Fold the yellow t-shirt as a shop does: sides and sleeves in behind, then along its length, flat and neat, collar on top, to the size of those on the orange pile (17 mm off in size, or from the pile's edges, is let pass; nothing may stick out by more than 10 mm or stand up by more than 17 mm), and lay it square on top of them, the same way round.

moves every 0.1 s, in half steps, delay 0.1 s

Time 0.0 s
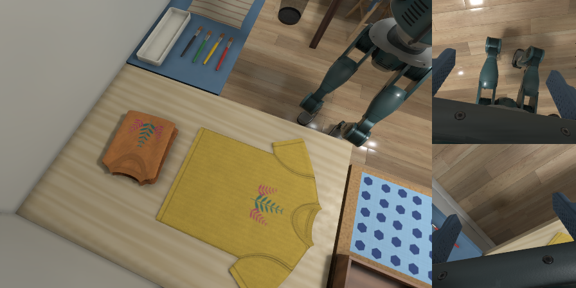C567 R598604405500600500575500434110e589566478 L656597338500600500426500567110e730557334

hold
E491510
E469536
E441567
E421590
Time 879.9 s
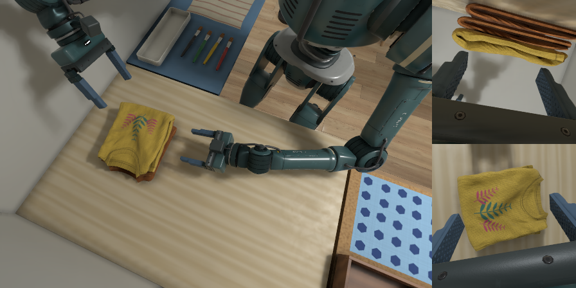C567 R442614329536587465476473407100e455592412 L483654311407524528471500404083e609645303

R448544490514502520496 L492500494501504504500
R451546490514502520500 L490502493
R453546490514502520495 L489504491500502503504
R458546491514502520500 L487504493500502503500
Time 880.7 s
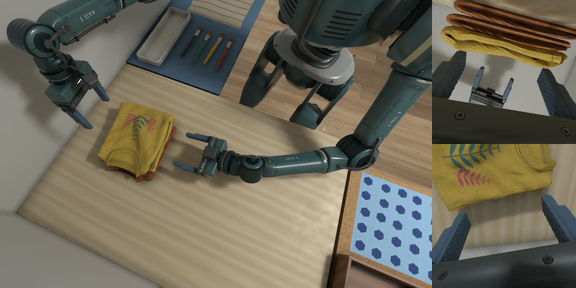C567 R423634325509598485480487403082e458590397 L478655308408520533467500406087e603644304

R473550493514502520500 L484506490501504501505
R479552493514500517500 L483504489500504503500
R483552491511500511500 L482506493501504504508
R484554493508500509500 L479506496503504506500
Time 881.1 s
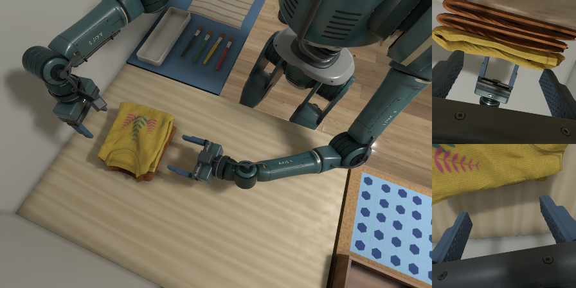C567 R418645323497600495481495402082e461591389 L474656306408517535464500407096e598644306

R487554493507498507497 L476506496503504506500
R490550496506498506500 L475508494503502506500
R493544496504498504500 L479508496501502504504
R494532497 L484506499501502504500
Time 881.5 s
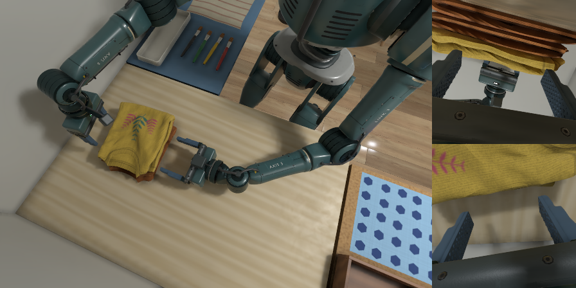C567 R415656322492600500482499402079e466594381 L469658305408512538462501408100e591643309

R499520499501500501500 L487502499
R499510499501500501500
L499500499500500500500
hold
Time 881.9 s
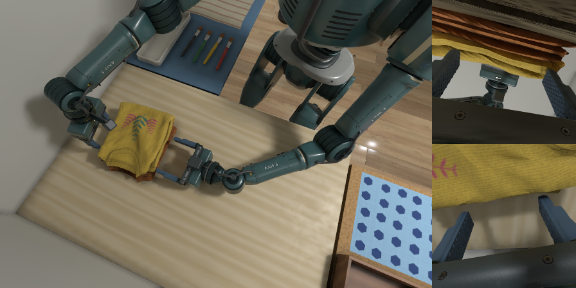C567 R415661322492600501482500402079e469595376 L467658305408511539461500408100e587642310

L500500500
hold
R503500500 L499500501
R504500499 L496500501
R506500500 L494500503
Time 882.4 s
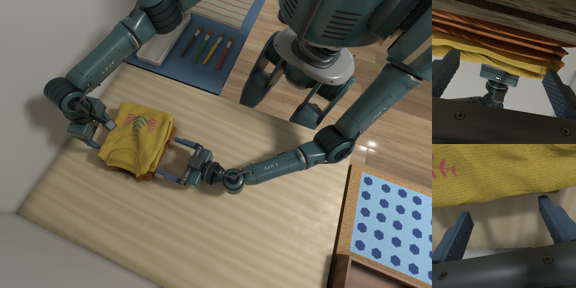C567 R415660321491600501482500402079e469595376 L467658305408511539461500408100e587642310

R507500499 L493500504
R507500499 L492500503
R508500497 L490500504
R508500497 L490500504
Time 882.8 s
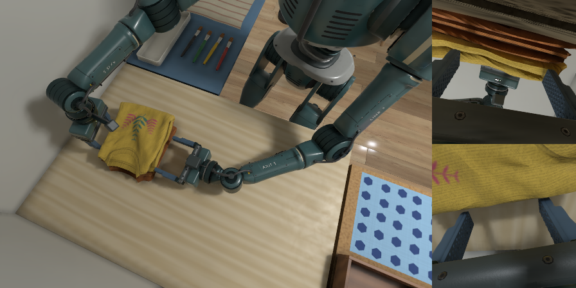C567 R416660321491600501482500402079e468596378 L466658306408511539461500408100e586642311

R508502497 L490500504
R508502497 L492498503
R508500497 L493500504
R508500497500502500500 L493500504499502501500
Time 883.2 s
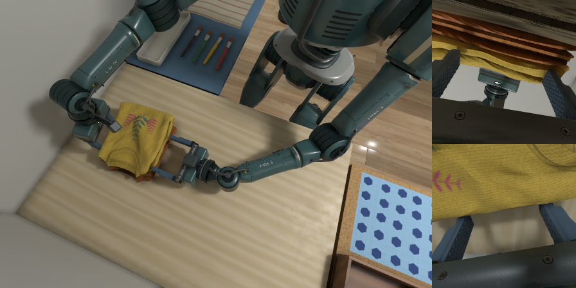C567 R418660321491600501482500402079e467596380 L463658306408511539461500408100e584641311

R508500497 L490500504
R507500499 L492500503500500500500
R506500500 L493500504
R506500500
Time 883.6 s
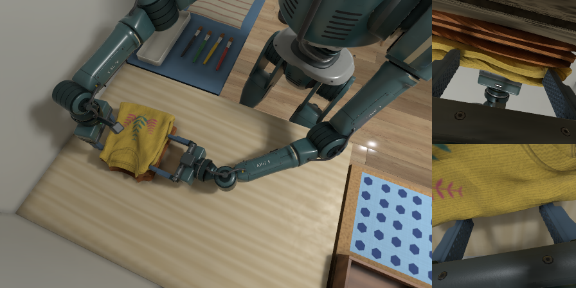C567 R420660320491600501481500402079e467597381 L462658307409510539460500408100e581640312

L497500500
R501500499
L499500501
hold
hold
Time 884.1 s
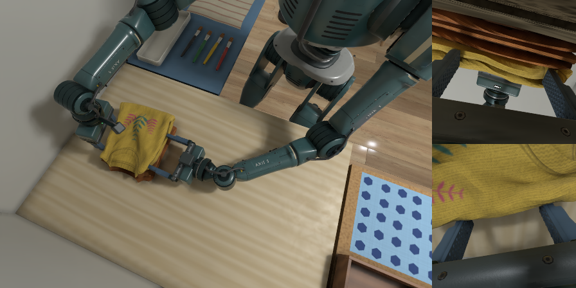C567 R421660320491600501481500402079e466597382 L461658308409510539461500408100e581640312

R493498501 L507500499
R486498503500502500500 L514500497500498500500
R479498507500504500500 L520502497500496500500
R477498511500504500500 L524500499
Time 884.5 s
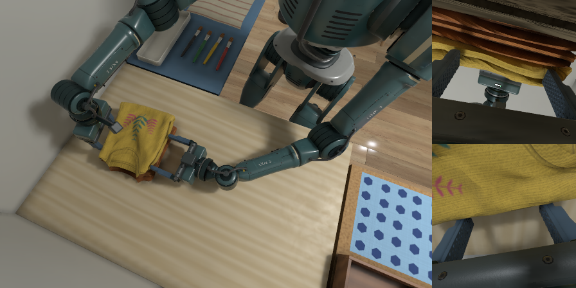C567 R419660320491600501480500402079e467596381 L463658307408511538462500408100e583641312

R479500515500506500500 L523500497500498500500
R484500515500508500500 L520500497
R490500518500508500500 L516498499
R494500523500508500500 L516498499500500497500
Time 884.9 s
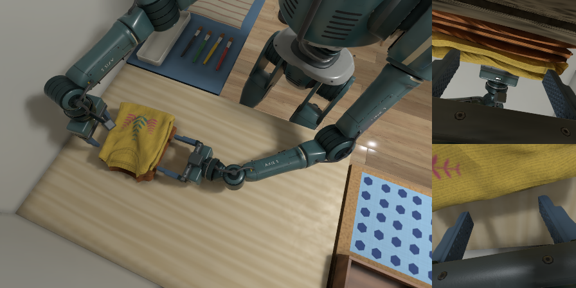C567 R415660324492600502476500403079e468595379 L467658307408511537463500407100e588643311

R498502527500508500500 L514498497
R504502530500508500500 L513498496499500499500
R510500533500506500500 L510496499499500499500
R513500533500506500500 L510496499
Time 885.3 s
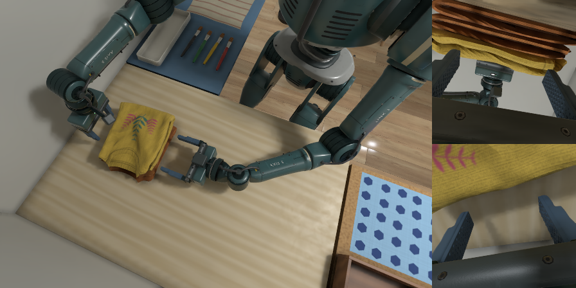C567 R415660329492600502470500405079e463597388 L470657306408512537463500407100e592644309

R517500531501508499500 L507496499
R517500528501506499500 L504498499499500499500
R513500521500504500500
R510502516 L500496500
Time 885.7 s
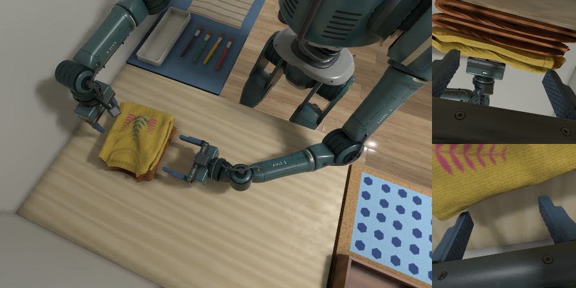C567 R418660336492600503466500406079e459599398 L472657306408514536463500407100e594644308

L500498500
hold
R500500500
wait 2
R503500500
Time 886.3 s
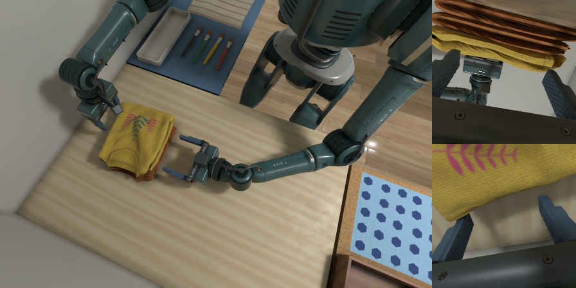C567 R419660337492600503466500406079e458599402 L472656306408514536463500407100e594644308

R504500499500502500500
R506500500
R508500500
R510500499
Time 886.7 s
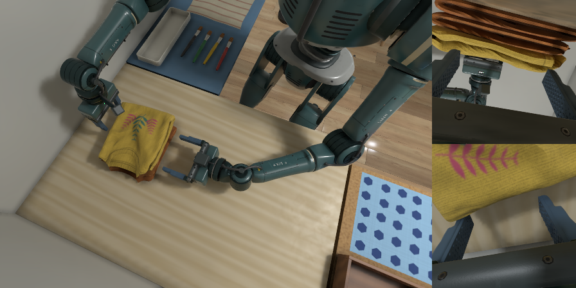C567 R420660337492600503465500406079e458599402 L472656306408514536463500407100e594644308

R511500497
R510500499
R510502499
R510502499
